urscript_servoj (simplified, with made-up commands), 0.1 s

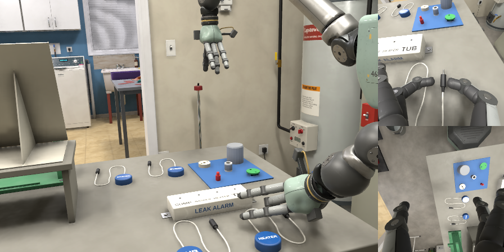R joints -26 143 27 90 -78 46 31, 520 -395 315, 0 0 -100, 0 100 0, 126, tips 0 -76 145, 23 103 129, 0 74 147, -23 103 129. L joints 75 60 -97 107 -34 20 132, 504 115 23, 6 -77 -63, -99 4 -14, 22, tips 0 21 129, 23 -103 129, 0 -19 130, -23 -103 129. Torso joints 617. Base. Camera 856 758 391, -20 -95 -23, -97 22 -4
right: servoj([-0.4453, 2.5028, 0.4750, 1.5745, -1.3649, 0.8095, 0.5325])
right: rq_move(0)
right: set_thumb([0.000, -0.076, 0.145])
right: set_index([0.023, 0.103, 0.129])
right: set_middle([0.000, 0.074, 0.147])
right: set_ring([-0.023, 0.103, 0.129])
left: servoj([1.3155, 1.0460, -1.6914, 1.8623, -0.5925, 0.3532, 2.3047])
left: rq_move(210)
left: set_thumb([0.000, 0.021, 0.129])
left: set_index([0.023, -0.103, 0.129])
left: set_middle([0.000, -0.019, 0.130])
left: set_ring([-0.023, -0.103, 0.129])
set_torso([0.617])
set_base([0.000, 0.000, 0.0000])

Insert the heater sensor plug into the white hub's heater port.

right: set_thumb([0.000, -0.075, 0.145])
right: set_index([0.023, 0.102, 0.129])
right: set_ring([-0.023, 0.102, 0.129])
left: servoj([1.2901, 1.0345, -1.6990, 1.8452, -0.5766, 0.3394, 2.2801])
left: set_thumb([0.000, 0.020, 0.129])
left: set_middle([0.000, -0.020, 0.131])
